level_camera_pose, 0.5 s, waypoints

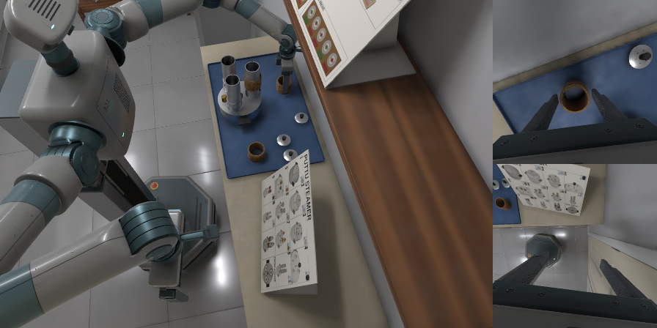R -162 735 142, 0 100 0, 1 0 -100, 128. L 133 1160 1031, 0 100 0, -1 0 -100, 84. Base. Camera 1209, -3 88 47, 100 4 0
R459684285500600500501500400128 L533790508500600500499500400084 B500500500

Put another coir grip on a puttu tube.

L533792508500600501499501400084
